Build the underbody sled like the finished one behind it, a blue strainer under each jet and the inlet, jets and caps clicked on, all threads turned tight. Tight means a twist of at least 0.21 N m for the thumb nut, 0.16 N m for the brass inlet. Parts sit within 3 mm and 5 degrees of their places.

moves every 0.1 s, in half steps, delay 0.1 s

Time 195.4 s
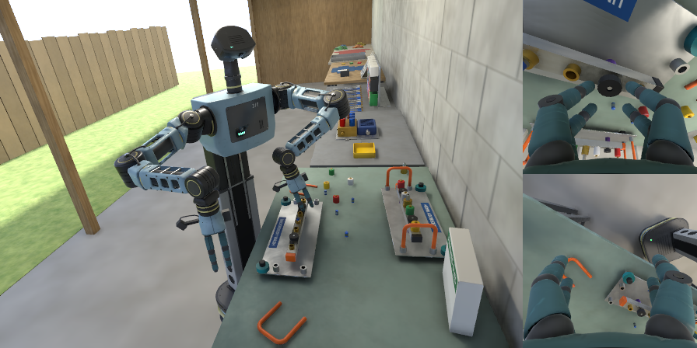C525 R453643435501600500474500597112t518435631i519565631m481565631r481435631e391591480 L525668530530595507479500598040t518528631i519472631m481473631r481527631e565584567

L489498514499358498500
L486498511500358500500
L486500509498358501500
L487500506500358500500e522516531
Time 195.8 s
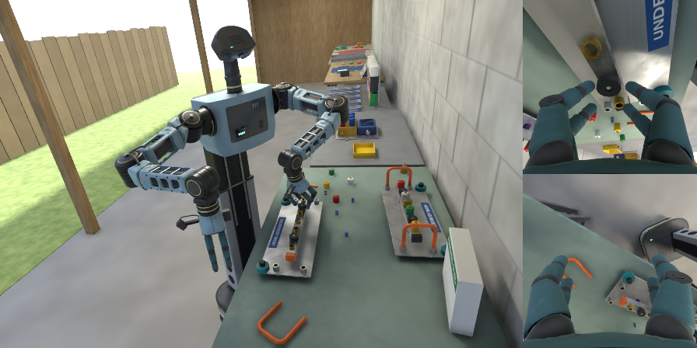C525 R453643435501600500474500597112t518435631i519565631m481565631r481435631e391591480 L523668533515595527413500549040t518528631i519472631m481473631r481528631e566589568

L485500504499358498500e527516540
L484500500500356500500e530516546
L486500496500356500500e532516552
L488500492500358500500
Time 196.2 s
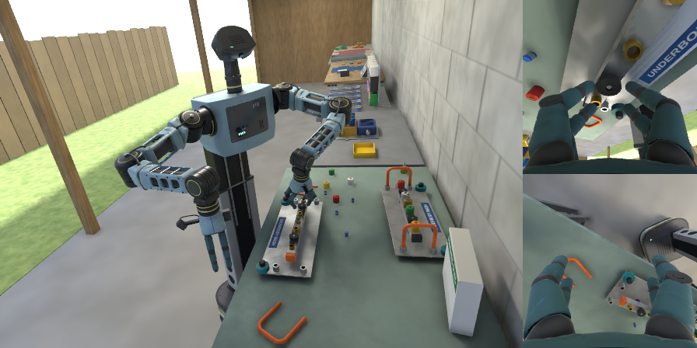C525 R453643435501600500474500597112t518435631i519565631m481565631r481435631e391591480 L519668533490595529406500466040t518528631i519472631m481473631r481528631e570593575

L490498490500358500500
L493498488498358501500
L496498488498358501500
L500500487498358501500
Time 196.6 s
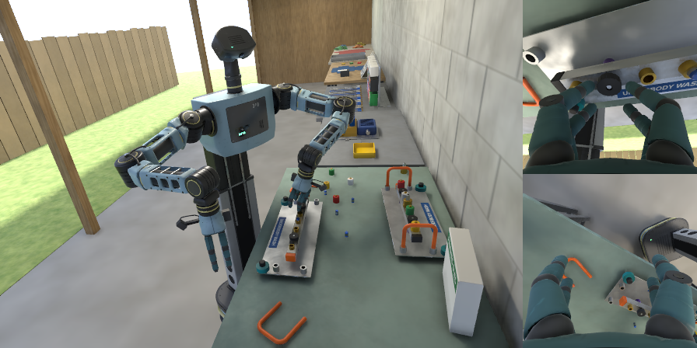C525 R453643435501600500474500597112t518435631i519565631m481565631r481435631e391591480 L517668531472595511464500407040t518528631i519472631m481473631r481528631e576595584

L503498487501356502500
L505500491500356503500
L508500491498356501500
L509500492498358501500e496526514
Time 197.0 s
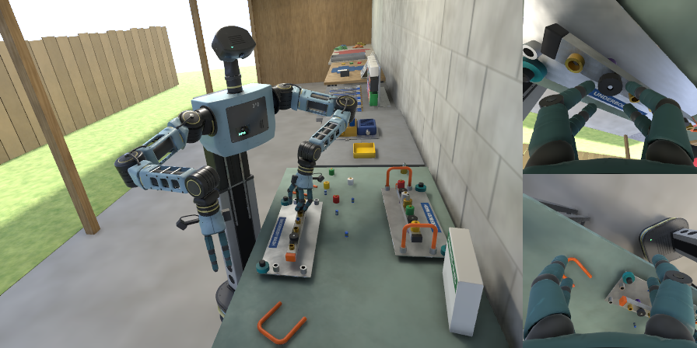C525 R453643435501600500474500597112t518435631i519565631m481565631r481435631e391591480 L517668527473595486547500412040t518528631i519472631m481473631r481528631e579596593

L512498493498360501500e490530500
L512498496498378501500e486532493
L510498500498402501500t500495500i500507499m500506500r500494500e486528489
L506498501500440500500t500489500i500513499m500512500r500488500e490520490
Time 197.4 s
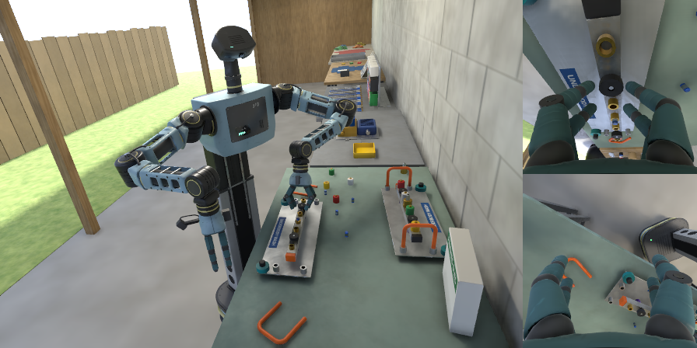C525 R453643435501600500474500597112t518435631i519565631m481565631r481435631e391591480 L520668526492595470596500474040t518528631i519472631m481473631r481528631e578601595

L503500503500470500500t500489501i500512500m500512500r500488500
Lt500497500i500501500m500501500r500498500
Lt500494497i500510496m500508496r500492496
Lt500487494i500522490m500518491r500482491
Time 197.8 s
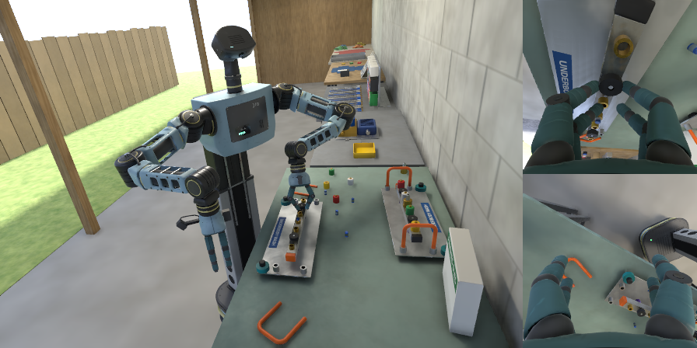C525 R453643435501600500474500597112t518435631i519565631m481565631r481435631e391591480 L521668525501595469600500501027t518522632i519479632m481483631r481518631e577604593

Lt500482492i500528486m500525487r500476487
Lm500517491r500483491
L500498503500504500500t500479492i500529486m500514493r500486493
L497500503500526500500
